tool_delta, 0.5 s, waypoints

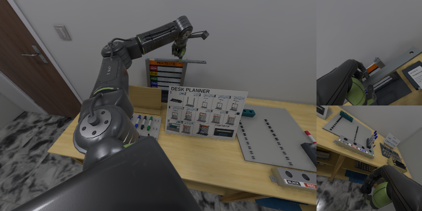R 663 485 -212, 0 100 -1, 53 1 85, 22, tips 14 27 124, 24 65 125, 6 64 125, -10 43 56, -22 41 51. L 129 320 657, 0 100 0, -13 0 -99, 9, tips 18 -30 107, 18 -63 108, 6 -45 62, -10 -43 56, -22 -42 51. Base. Head 58 47. Camera 654, 0 73 68, 100 0 0

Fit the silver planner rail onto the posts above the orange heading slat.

R500500500500500500485t503514497i498491497m500495498r500500500l501499501 L501500499500500500491t500492496i501509495m500500500r500500500l500500500 B456544501 E500500
